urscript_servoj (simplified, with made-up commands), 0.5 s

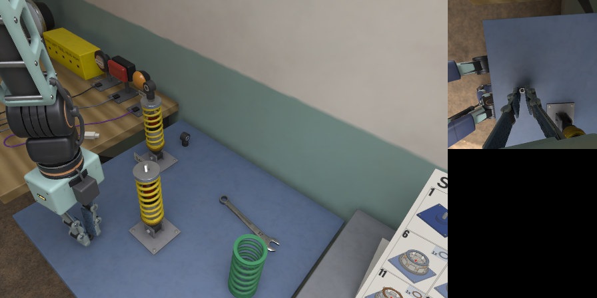R joints 4 38 15 132 -39 14 -51, 366 59 25, 0 0 -100, 99 12 0, 13. Torso joints 250. Base. Camera 214 -333 569, 63 40 -66, 58 -81 6
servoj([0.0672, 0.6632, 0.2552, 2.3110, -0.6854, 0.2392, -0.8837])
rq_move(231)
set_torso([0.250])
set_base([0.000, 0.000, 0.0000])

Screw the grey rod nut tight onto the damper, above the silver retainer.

servoj([0.3755, 0.4918, 0.6112, 2.2635, -0.5579, 0.5338, -1.2798])
rq_move(239)
